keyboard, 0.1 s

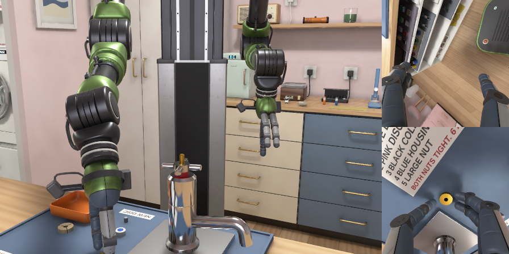R -143 342 572, 0 100 0, -34 0 94, 34, tips 0 -26 145, 12 25 146, -12 25 146. L 213 290 1008, -2 90 -44, 3 44 90, 126, tips 0 75 145, 12 -74 147, -12 -74 147. Base. Camera 375, 0 22 97, 100 0 0

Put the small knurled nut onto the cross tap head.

R> f1
